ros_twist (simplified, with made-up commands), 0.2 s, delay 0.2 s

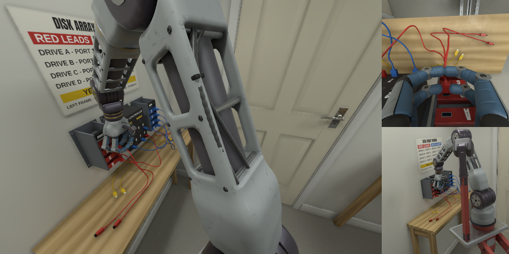R 804 65 1041, 7 4 -100, -50 87 0, 0, tips 19 -8 130, 18 5 131, -18 14 130, -18 -13 130. Base. Camera 277 132 1414, 65 -56 -51, -65 -76 0

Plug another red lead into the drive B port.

twist: {linear: {x: 0.016, y: 0.007, z: -0.001}, angular: {x: 0.00, y: 0.00, z: 0.00}}
gripper: {position: 0.000}
thumb: {thumb_x: 0.000, thumb_y: 0.000, thumb_z: 0.000}
index: {index_x: 0.000, index_y: 0.000, index_z: 0.000}
middle: {middle_x: 0.000, middle_y: 0.000, middle_z: 0.000}
ring: {ring_x: 0.000, ring_y: 0.000, ring_z: 0.000}
cmd_vel: {linear: {x: 0.000, y: 0.000}, angular: {z: 0.00}}
